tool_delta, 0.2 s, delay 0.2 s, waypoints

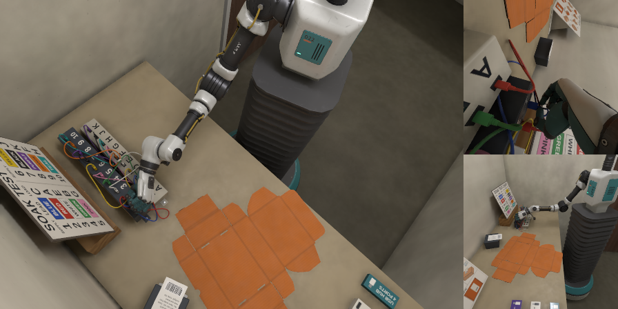R -231 1123 283, -74 47 -49, 53 -5 -85, 0, tips 18 36 106, 18 58 108, 7 43 75, -10 41 66, -21 39 60. Base. Camera 2041, 10 91 40, 99 -11 0

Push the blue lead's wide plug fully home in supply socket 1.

R501499501499500500500t500504500i501495500m500500500l500500500 B500500500
